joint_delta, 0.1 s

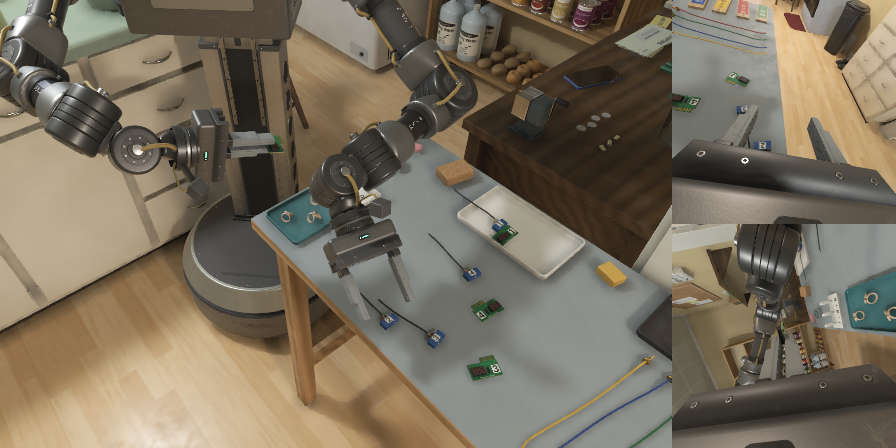R joints 71 -2 -66 62 -62 37 -53, 479 191 1023, -48 84 -25, 12 -22 -97, 6. L joints 42 42 -51 95 -8 -77 -95, 689 406 888, 72 44 -54, 53 -84 2, 70. Torso joints 720. Camera 1165 385 1572, -68 -8 -73, -10 99 -1

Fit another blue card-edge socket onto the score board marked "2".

R500500500499500501500494 L511489436482550425542500
